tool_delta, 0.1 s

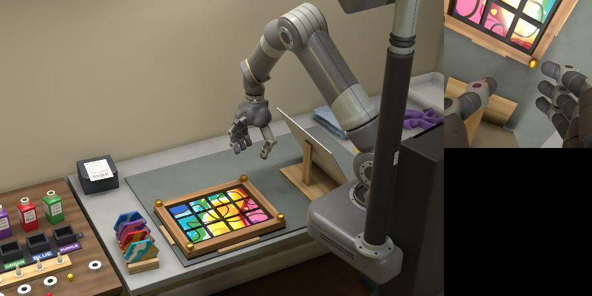R 92 1175 1904, -1 100 1, -77 -1 64, 60, tips 0 -43 176, 30 41 178, 0 40 178, -30 40 178. Base. Camera 1363, 0 52 85, 100 1 0

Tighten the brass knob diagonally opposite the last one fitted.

R512475486501500500499t500500500i500500500m500500500r500499500 B500500500
